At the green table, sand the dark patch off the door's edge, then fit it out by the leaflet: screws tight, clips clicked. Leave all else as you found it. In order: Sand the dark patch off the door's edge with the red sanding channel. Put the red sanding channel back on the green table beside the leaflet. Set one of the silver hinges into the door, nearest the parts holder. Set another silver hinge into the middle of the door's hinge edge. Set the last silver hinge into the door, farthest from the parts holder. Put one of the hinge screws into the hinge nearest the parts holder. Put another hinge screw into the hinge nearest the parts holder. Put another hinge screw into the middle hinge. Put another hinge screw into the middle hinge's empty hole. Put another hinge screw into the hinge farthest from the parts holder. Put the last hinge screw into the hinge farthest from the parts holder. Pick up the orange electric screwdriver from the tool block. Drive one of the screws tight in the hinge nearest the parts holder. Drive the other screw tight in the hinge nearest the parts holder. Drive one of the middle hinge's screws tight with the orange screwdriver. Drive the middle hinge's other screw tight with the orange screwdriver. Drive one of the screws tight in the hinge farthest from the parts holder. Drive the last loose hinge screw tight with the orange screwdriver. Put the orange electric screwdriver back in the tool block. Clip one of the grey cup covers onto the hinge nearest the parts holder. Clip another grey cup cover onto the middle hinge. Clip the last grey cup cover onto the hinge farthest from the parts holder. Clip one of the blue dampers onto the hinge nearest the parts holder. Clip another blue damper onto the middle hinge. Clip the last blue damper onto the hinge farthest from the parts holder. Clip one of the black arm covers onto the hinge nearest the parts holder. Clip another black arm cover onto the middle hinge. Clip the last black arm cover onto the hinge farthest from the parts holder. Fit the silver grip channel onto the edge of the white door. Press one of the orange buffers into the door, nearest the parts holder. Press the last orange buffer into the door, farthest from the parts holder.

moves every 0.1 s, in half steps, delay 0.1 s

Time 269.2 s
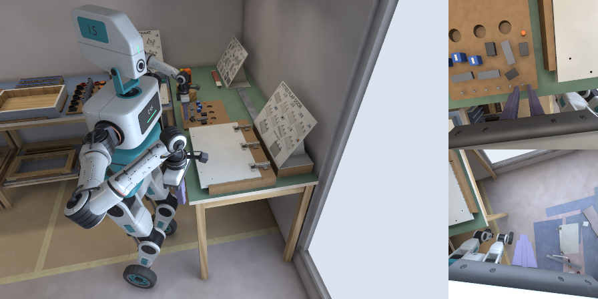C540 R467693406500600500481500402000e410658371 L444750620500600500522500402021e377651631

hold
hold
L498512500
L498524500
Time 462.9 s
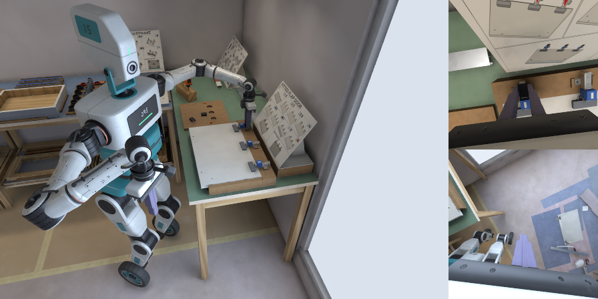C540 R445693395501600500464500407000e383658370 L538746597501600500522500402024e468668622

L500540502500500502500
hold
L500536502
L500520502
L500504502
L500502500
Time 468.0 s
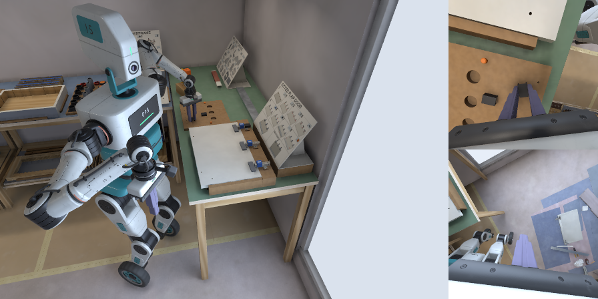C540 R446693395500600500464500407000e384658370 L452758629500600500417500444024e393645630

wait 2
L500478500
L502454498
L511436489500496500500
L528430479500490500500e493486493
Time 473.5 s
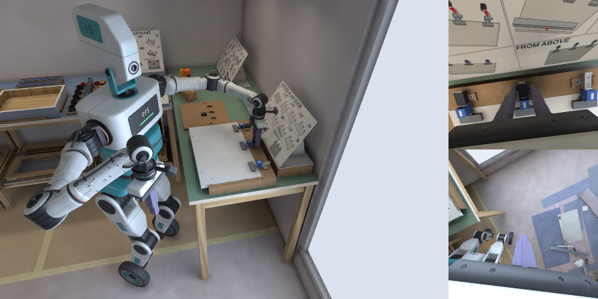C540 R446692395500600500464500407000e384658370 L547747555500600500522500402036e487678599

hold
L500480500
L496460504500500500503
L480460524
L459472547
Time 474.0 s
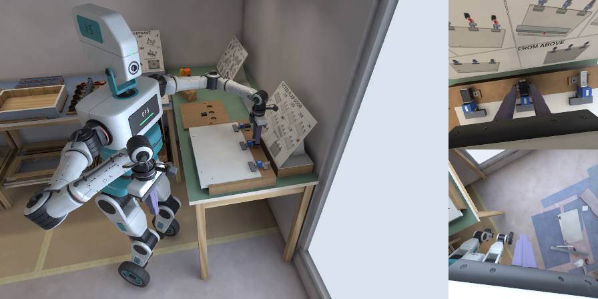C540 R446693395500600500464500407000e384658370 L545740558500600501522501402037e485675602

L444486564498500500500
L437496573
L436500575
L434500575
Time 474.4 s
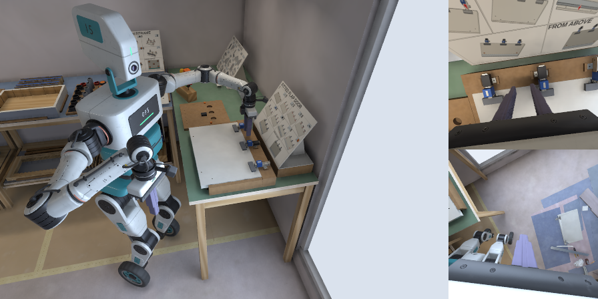C540 R446692395500600500464500407000e384658370 L532738573501600500522500402039e472672619

L434500575
L436502575
L436504575
L434504575
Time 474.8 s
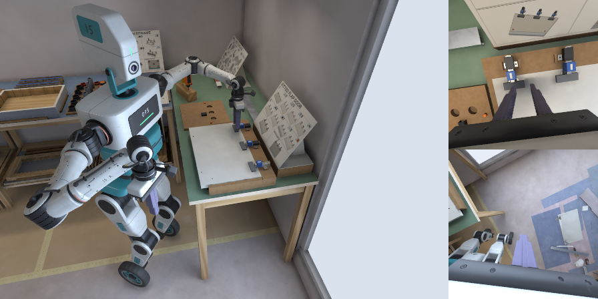C540 R446693395500600500464500407000e384658370 L517739590501600500522500402039e454664631

L434504575
L436504575
L436506575e419464517
L436508575e423468510
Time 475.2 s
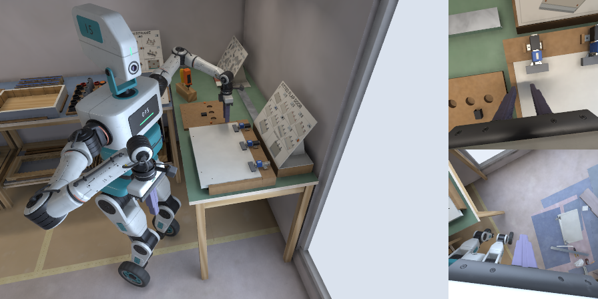C540 R446693395500600500464500407000e384658370 L503740607500600500522500402039e435654636

L436508575e426466504
L434508575e428468500
L434510575e431476497
L436510575
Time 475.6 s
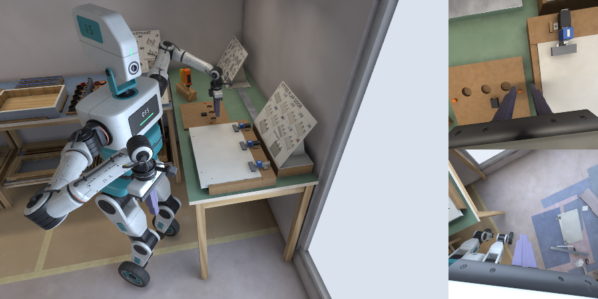C540 R446692395500600500464500407000e384658370 L488742624500600500522500402039e419648636

L436510575
L437512573
L445516566
L455520553e471504495
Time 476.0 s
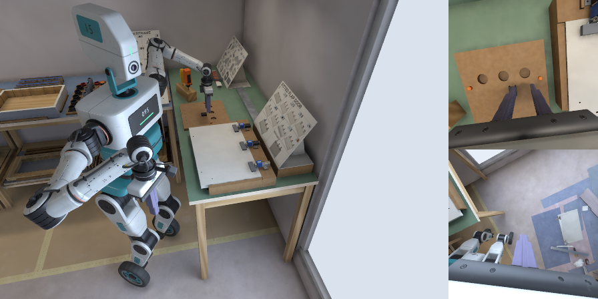C540 R446693395500600500464500407000e383658370 L475745640500600500522499402039e408644634

L471526531
L489526513
L496516504
hold
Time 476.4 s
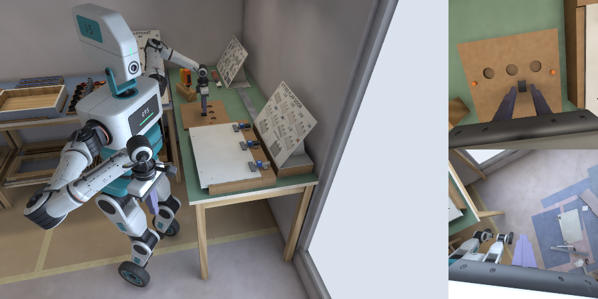C540 R446692395500600500464500407000e384658370 L471750645500600500522500402039e406645634

hold
L502500500
L500504500
L498520502500502500500
L496534504
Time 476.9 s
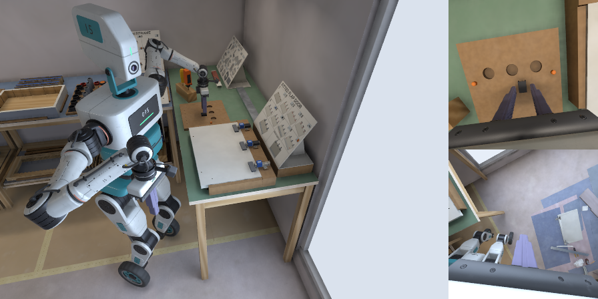C540 R446693395500600500464500407000e384658370 L471751645500600500522500402039e407646635

L496538504
L498532500
L500518500
hold
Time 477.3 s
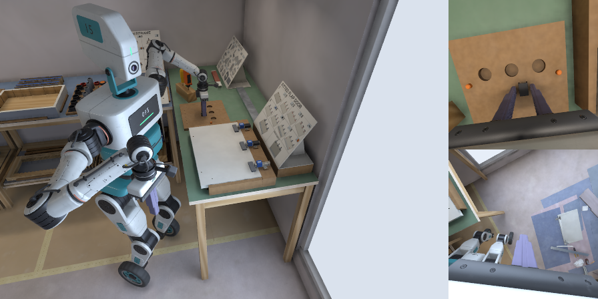C540 R446692395500600500464500407000e384658370 L470758645500600500521500402039e410647635

L500500500
L500500498500502500461
hold
hold
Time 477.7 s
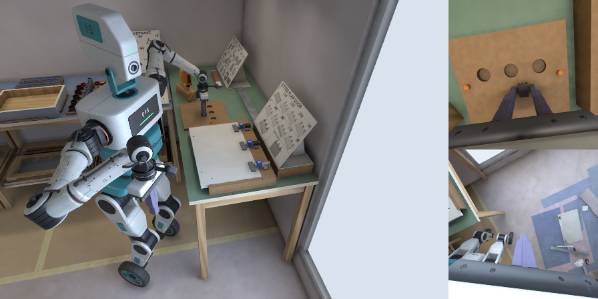C540 R446693395500600500464500407000e384658370 L470758645500600500520500402037e410647635

hold
hold
hold
L500478500
L502454498e479490494
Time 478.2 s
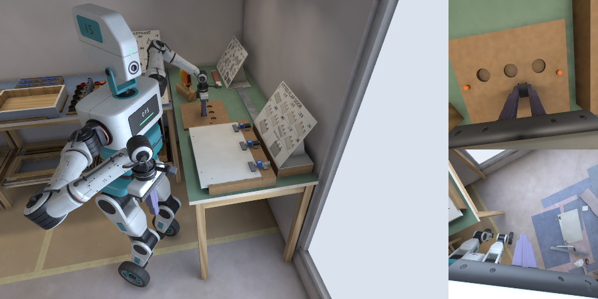C540 R446693395500600500464500407000e384658370 L470758645500600500520500402024e409647635

L509436487e477486492
L521430470e487484493
L536450444e514492501
L552474422500498500500e535500506
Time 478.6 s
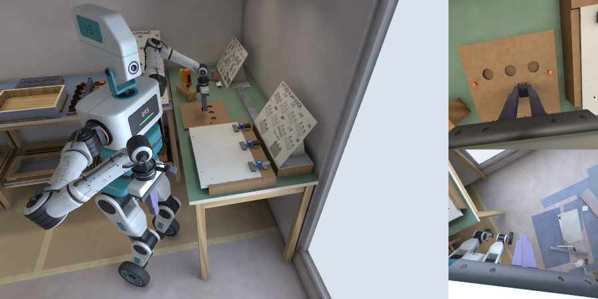C540 R446693395500600500464500407000e384658370 L473744640500600500520500402024e407644634

L559488413e551512511
L559492411
L559492411
L559492411
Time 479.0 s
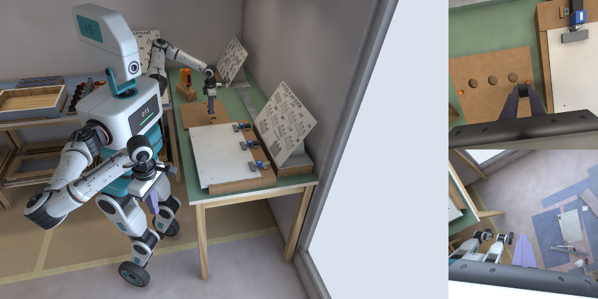C540 R446692395500600500464500407000e384658370 L486741621500600500521500402024e420647636

L559492411
L557494411
L557494413
L559492413
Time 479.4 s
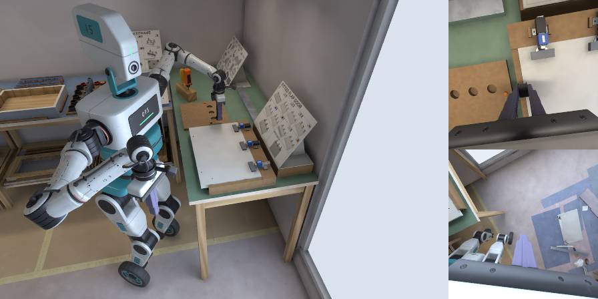C540 R446693395500600500464500407000e384658370 L499739601500600500521500402024e437655636

L559494413
L559494411
L559494411
L559496411
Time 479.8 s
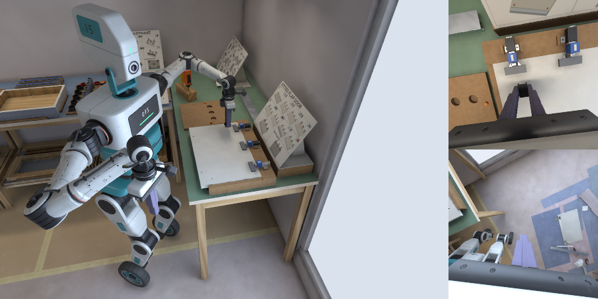C540 R446692395500600500464500407000e384658370 L512738581500600500521500402024e458666629

L559496413
L559496413e580528437
L559498411
L559498411
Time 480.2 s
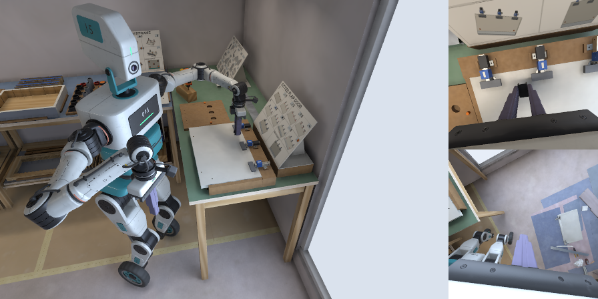C540 R446693395500600500464500407000e384658370 L525737562500600500521500402024e476673614

L557500413
L559498413
L557500411
L559500411
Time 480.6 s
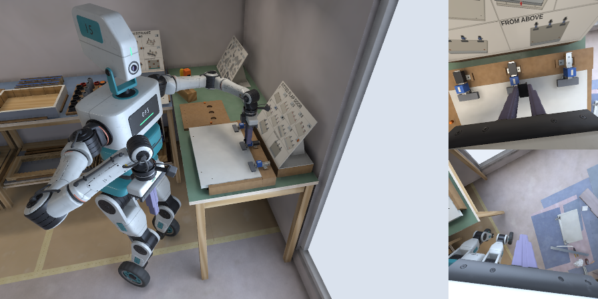C540 R446692395500600500464500407000e384658370 L538736542499600500521500402024e490677594

L559498413
L557498413
L554502420
L547506433
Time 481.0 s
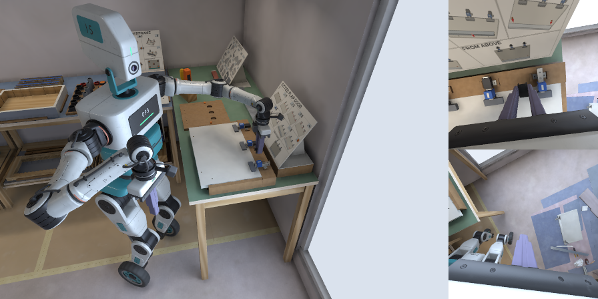C540 R446692395500600499464500407000e384658370 L551736522499600500521500402024e497675570

L532516456
L516522480
L506518495
hold
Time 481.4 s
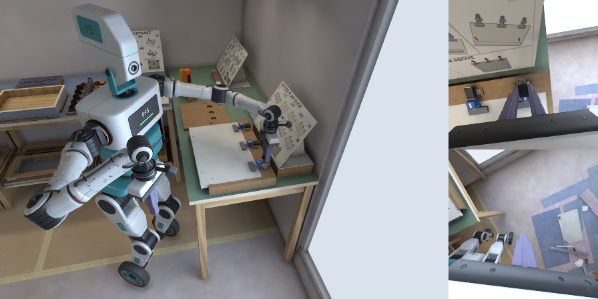C540 R446693395500600500464500407000e384658370 L556740514500600500521500402024e498675561

L500500502500498500500
hold
hold
L500510500
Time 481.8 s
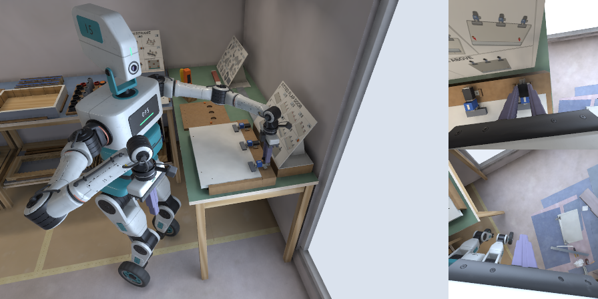C540 R446693395500600500464500407000e384658370 L556740514500600500522500402024e498675561

L500518502
L500522502
L502522502
L500522500
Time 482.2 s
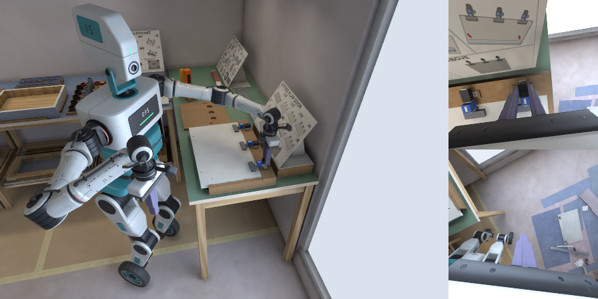C540 R446693395500600500464500407000e384658370 L556744514500600500522500402024e497677561

L500522500
L500522500
L500522500
L498530500
